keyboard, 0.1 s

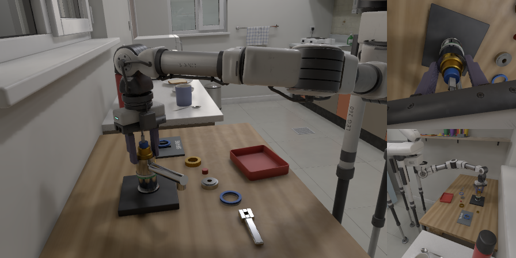R -132 300 637, 0 100 0, 78 0 63, 48. Base. Camera 413, -2 35 94, 100 5 0

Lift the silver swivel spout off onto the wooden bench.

> r6 x10
